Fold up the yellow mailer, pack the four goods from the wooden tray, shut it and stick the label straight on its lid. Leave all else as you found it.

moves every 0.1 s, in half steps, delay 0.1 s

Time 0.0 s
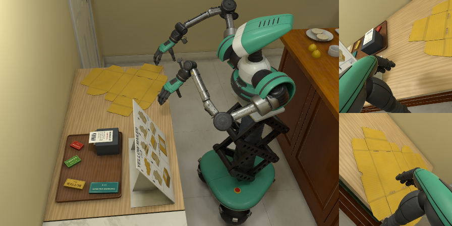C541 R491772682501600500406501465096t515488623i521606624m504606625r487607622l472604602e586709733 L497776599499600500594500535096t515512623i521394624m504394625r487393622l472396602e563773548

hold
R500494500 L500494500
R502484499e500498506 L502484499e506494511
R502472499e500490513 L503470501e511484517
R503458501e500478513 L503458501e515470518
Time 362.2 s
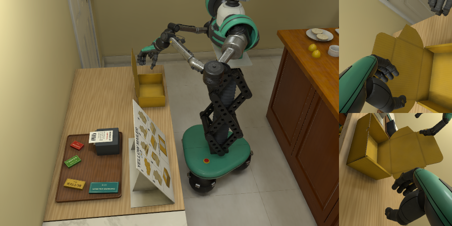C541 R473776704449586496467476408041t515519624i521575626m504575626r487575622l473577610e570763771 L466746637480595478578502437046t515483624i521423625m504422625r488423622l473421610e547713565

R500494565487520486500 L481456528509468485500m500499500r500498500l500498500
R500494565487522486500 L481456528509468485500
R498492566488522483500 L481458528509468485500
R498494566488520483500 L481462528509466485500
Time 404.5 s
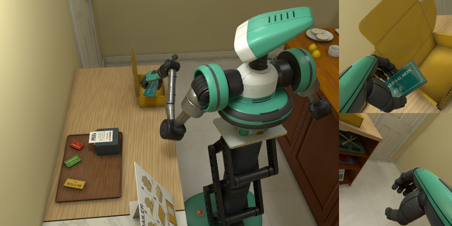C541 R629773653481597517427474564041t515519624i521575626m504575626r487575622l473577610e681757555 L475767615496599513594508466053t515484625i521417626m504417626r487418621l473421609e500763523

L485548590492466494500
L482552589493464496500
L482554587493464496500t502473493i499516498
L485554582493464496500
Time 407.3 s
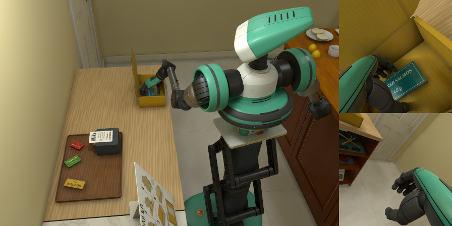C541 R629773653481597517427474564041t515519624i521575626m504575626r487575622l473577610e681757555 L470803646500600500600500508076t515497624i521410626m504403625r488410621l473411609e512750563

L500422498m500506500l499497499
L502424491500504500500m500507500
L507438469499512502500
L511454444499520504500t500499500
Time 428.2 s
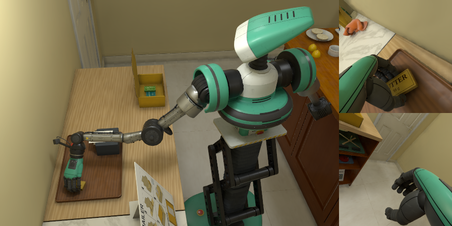C541 R629773653481597517427474564041t515519624i521575626m504575626r487575622l473577610e681757555 L388804478500600500520500598041t515481625i521426625m504425625r488424621l472423609e479746502

Lt500501500i500499500m500505500r500505500l500505500
Lt500494499i500503499m500501499r500505500l500505500
Lt501482496i499508498m500502499r500501500
Lt502471492i499514497m501505498r500502499
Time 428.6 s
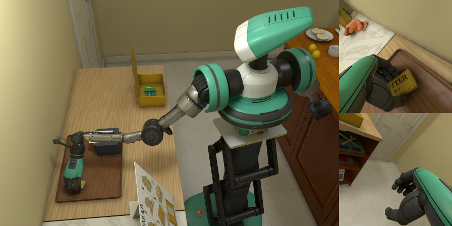C541 R629773653481597517427474564041t515519624i521575626m504575626r487575622l473577610e681757555 L388804478500600500520500598039t516481625i521427625m504427625r488429622l472429609e479746502

Lt502471492i499514497m501506498r500503499
Lt501472492i500516497m500508498l500501500
Li500517496
hold
L500498500
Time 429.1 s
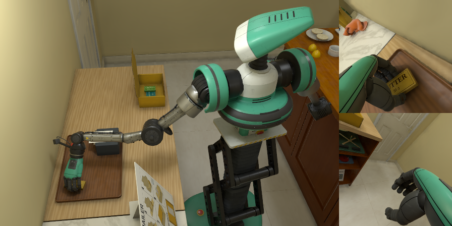C541 R629773653481597517427474564041t515519624i521575626m504575626r487575622l473577610e681757555 L388804478500600500520500598037t516479624i521427625m503427625r487428621l473431609e479746502

L500496500
L500492500
L502486500
L502476501
L505466503
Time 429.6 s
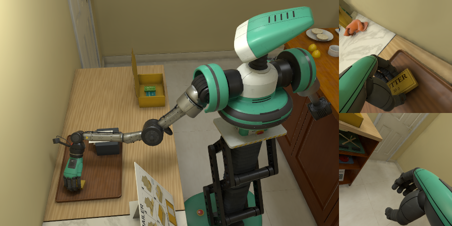C541 R629773653481597517427474564041t515519624i521575626m504575626r487575622l473577610e681757555 L388803478500600500520500598037t516479624i521427625m503427625r487428621l473431609e479746501

L507454504
L508448506
L505464505
hold
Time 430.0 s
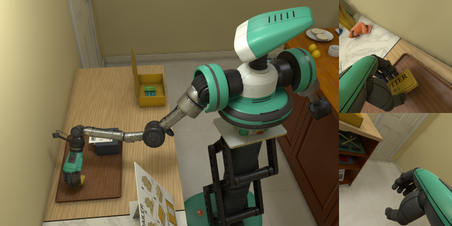C541 R629773653481597517427474564041t515519624i521575626m504575626r487575622l473577610e681757555 L389794479500600500520500598037t516479624i521427625m503427625r487428621l473431609e480747500

hold
Lt500472492m501508498
hold
hold
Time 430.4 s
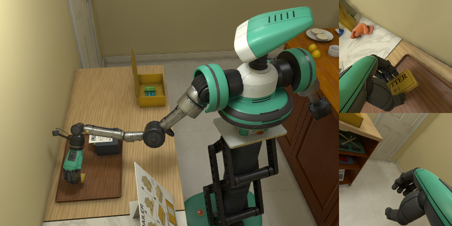C541 R629773653481597517427474564041t515519624i521575626m504575626r487575622l473577610e681757555 L390792479500600500520500598037t516479624i521427625m504427625r487428621l473431609e480747500

hold
L500498500
hold
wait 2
L519484535498508507500
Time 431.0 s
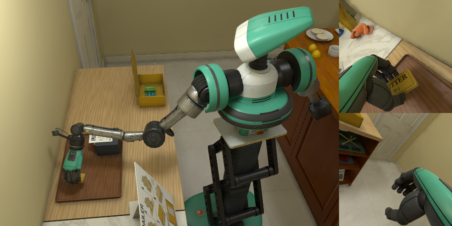C541 R629773653481597517427474564041t515519624i521575626m504575626r487575622l473577610e681757555 L390792479500600500520500598037t515479624i521427625m504427625r487428621l473431609e480747500

L537470569493518514500
L550464587492520516500e564554493
L550464589494520516500
L548464587493522514500
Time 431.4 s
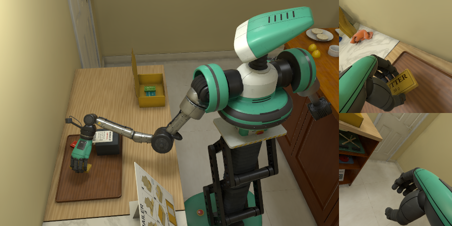C541 R629774653481597517427475564041t515519624i521575626m504575626r487575622l473577610e681757555 L397786493490599496530507595037t515479624i521427625m504427625r487428622l473431609e490755499

L545466586493522514500
L545466586494520516500
L548466587494520516500
L550466587494522516500e529512493
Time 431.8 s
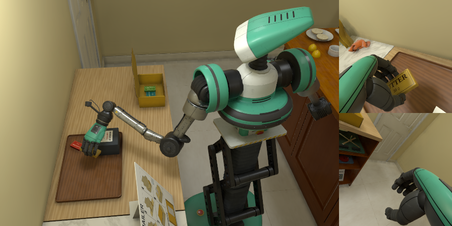C541 R629773653481597517427475564041t515519624i521575626m504575626r487575622l473577610e681758555 L406779510477597493543516589037t515479624i521427625m504427625r487428622l473431609e500762499

L551472584493524514500e524508490
L555484583492526510500e526508490
L560494580491530506500
L564502579490534502500
